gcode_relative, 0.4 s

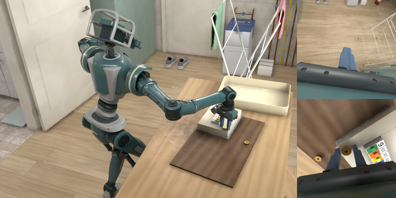R 223 -668 84, -1 1 -100, 13 99 1, 33. L 586 352 154, 73 6 -68, 10 -99 2, 0. Base. Camera -1037 -1394 1173, 59 61 -53, 70 -72 -5

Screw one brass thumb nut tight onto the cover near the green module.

T1 G91 G1 X-0.4 Y0.0 Z1.0 A-0.5 B-0.7 C49.9 S39.5
